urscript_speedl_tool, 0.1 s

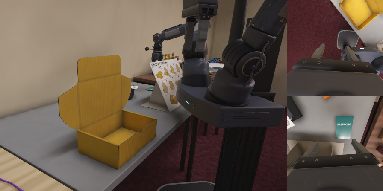R 105 220 1481, 0 100 -1, 38 1 93, 110. L 133 14 538, 0 100 0, -16 0 99, 70. Base. Camera 396, 1 28 96, 100 -5 0

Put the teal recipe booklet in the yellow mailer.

speedl(in_tool([0.017, 0.119, 0.166, -0.03, -0.02, 0.21]), a=5) # right
rq_move(1) # right
speedl(in_tool([0.000, 0.000, 0.000, 0.00, 0.00, 0.00]), a=5) # left
rq_move(93) # left
set_base([0.000, 0.000, 0.00])
